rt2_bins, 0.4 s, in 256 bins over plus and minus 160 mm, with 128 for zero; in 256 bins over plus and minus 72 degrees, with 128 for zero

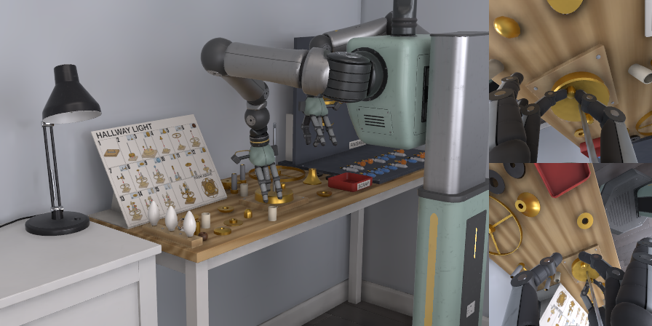R 490 -207 180, 1 5 -100, -93 37 1, 25, tips 0 -22 145, 23 100 131, 0 20 146, -23 102 129. L 504 22 62, 1 -17 -99, 85 -52 10, 9, tips 0 15 144, 23 -79 145, 0 -12 145, -23 -78 145. Base. Camera -854 1641 630, 65 -73 -23, -75 -66 0

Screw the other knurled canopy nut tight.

0 123 83 152 124 128 128 204 128 128 128 128 128 128 128 128 128 128 128 128 128 128 128 128 128 128 255 128 128 128 128 128 128 128 128 128 128 128 128 128 128 128
